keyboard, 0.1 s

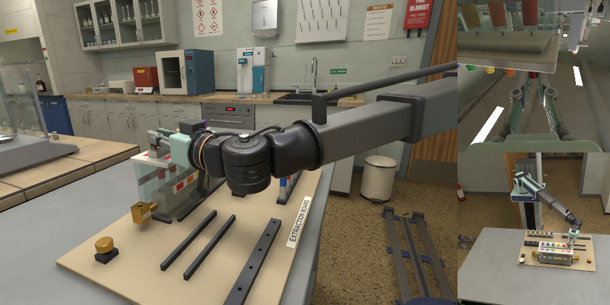R -149 128 492, -75 -3 66, -66 0 -75, 12. Base. Camera 1193, -1 32 95, 100 3 0

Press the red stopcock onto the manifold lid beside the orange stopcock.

> r2 x12
